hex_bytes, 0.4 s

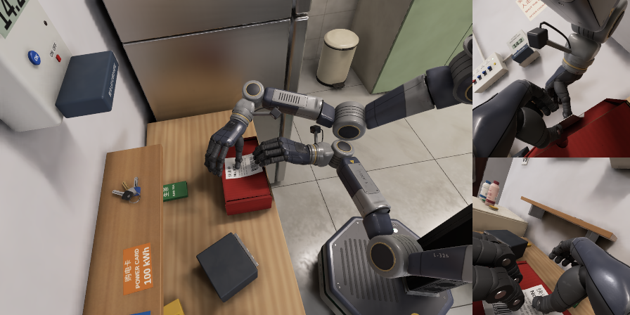R -68 652 425, -15 78 -60, -56 -57 -60, 71, tips 18 2 124, 21 89 125, 4 89 125, -12 90 121, -28 91 108. L 28 655 461, -89 45 -9, 45 89 3, 24, tips 16 -27 124, 21 -66 125, 4 -66 125, -12 -67 121, -28 -69 110. Base. Camera 768, -5 81 58, 100 7 0

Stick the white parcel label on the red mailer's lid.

8008008008008008003587E280A80080080080080080080080080080080080080081883772D8ADA0F9A3C15800800800800800800800800800800800800800800800800800800
